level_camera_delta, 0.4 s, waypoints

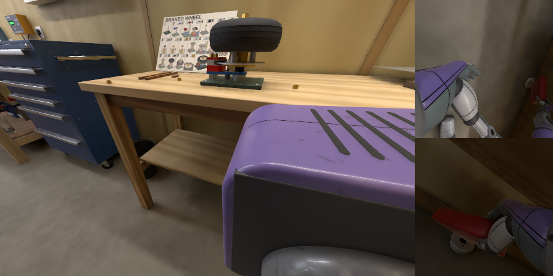R 284 716 550, 18 85 50, 35 -53 77, 3, tips 15 33 123, 23 53 123, 5 48 121, -10 44 56. L -134 662 99, 89 0 46, 16 -94 -30, 96, tips 15 26 115, 22 -118 116, 4 -119 117, -12 -120 113. Base. Head -69 31. Camera 909, 0 52 85, 100 0 0

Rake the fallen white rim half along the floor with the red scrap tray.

R500503500500500500497t503532485i499494498m499488493r500500500 L500500500t499501499i500500500 B500500500
